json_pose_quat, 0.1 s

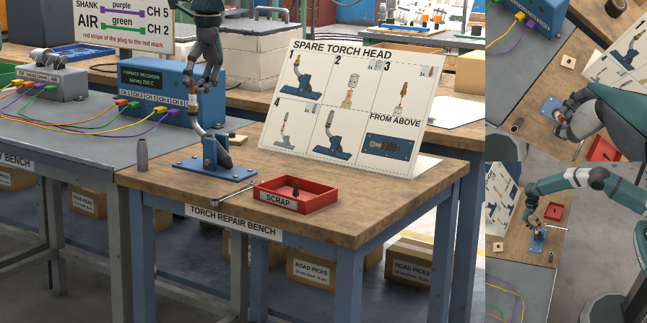R 608 -234 198, -56 22 -80, 74 -29 -60, 25, tips 15 27 125, 24 67 125, 7 67 125. Base. Camera -998 -1064 582, 87 38 -30, 40 -92 1
{"arm": {"position": [0.608, -0.234, 0.198], "rotation": [0.264, -0.783, -0.534, 0.180], "gripper": 0.025, "thumb": [0.015, 0.027, 0.125], "index": [0.024, 0.067, 0.125], "middle": [0.007, 0.067, 0.125]}, "base": [0.000, 0.000, 0.000]}

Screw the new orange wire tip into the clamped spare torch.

{"arm": {"position": [0.608, -0.233, 0.198], "rotation": [0.209, -0.621, -0.716, 0.241], "thumb": [0.015, 0.027, 0.124]}}
